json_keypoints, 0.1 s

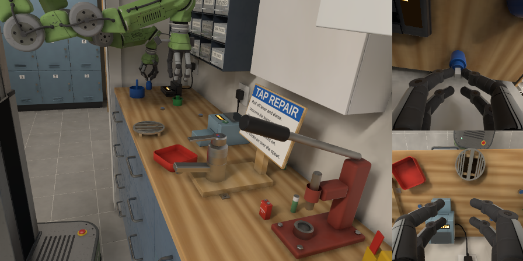R 581 -96 234, 0 0 -100, -20 98 0, 42, tips 18 -29 146, 18 29 147, -18 29 147, -18 -29 147. L 486 578 71, -10 28 -96, -95 -32 0, 10, tips 18 13 146, 18 -13 147, -18 -13 147, -18 13 147. Base. Camera 455 -1165 477, 17 91 -39, 98 -16 6
{"right": {"points": [581.2, -96.0, 353.6, 587.4, -126.5, 233.7, 575.0, -65.7, 233.6], "thumb": [18.4, -29.2, 146.5], "index": [18.4, 28.9, 146.6], "middle": [-18.4, 28.9, 146.6], "ring": [-18.4, -28.9, 146.6]}, "left": {"points": [497.3, 545.0, 186.1, 471.6, 573.5, 71.5, 499.7, 583.1, 71.4], "thumb": [18.4, 12.5, 146.5], "index": [18.4, -13.1, 146.8], "middle": [-18.4, -13.1, 146.8], "ring": [-18.4, 13.0, 146.8]}, "base": [0.0, 0.0, 0.000]}

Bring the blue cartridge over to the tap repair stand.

{"right": {"points": [581.2, -95.8, 353.7, 587.5, -126.6, 233.7, 575.0, -65.4, 233.6], "thumb": [18.4, -29.1, 146.8], "index": [18.4, 29.3, 146.8], "middle": [-18.4, 29.3, 146.8], "ring": [-18.4, -29.3, 146.8]}, "left": {"points": [497.3, 545.0, 186.1, 475.1, 574.8, 71.5, 496.2, 582.0, 71.4], "thumb": [18.4, 10.1, 147.0], "index": [18.4, -9.2, 146.8], "middle": [-18.4, -7.1, 146.8], "ring": [-18.4, 7.1, 146.8]}}
